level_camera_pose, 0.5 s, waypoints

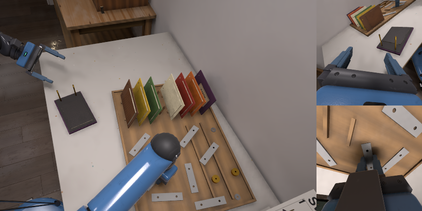R 78 737 240, 0 100 0, 76 0 -65, 23. L -324 676 625, 91 37 -18, -36 50 -79, 94. Base. Camera 758, 9 81 58, 99 -11 0
R519684310500600500576500435023 L419669406591537482464550421094 B500500500

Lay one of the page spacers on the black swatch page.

R507676321500600499572499431000
